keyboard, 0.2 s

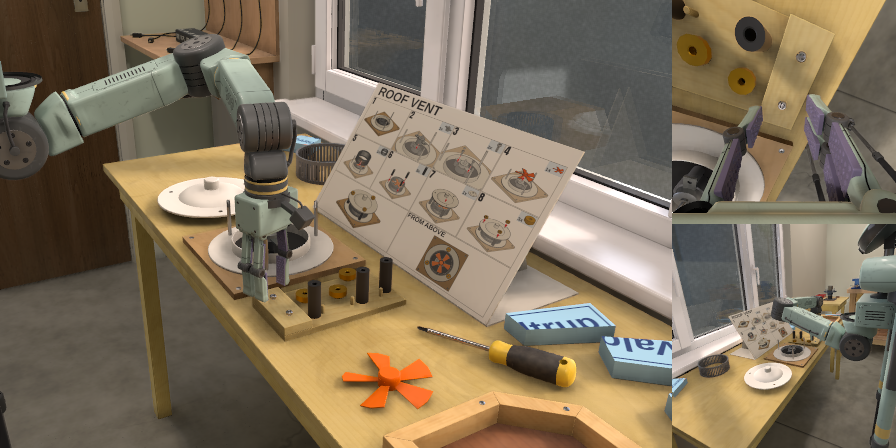R -98 513 945, 0 100 0, -64 0 -77, 47. Base. Camera 568, 0 40 92, 100 -1 0

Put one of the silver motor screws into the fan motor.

> f2
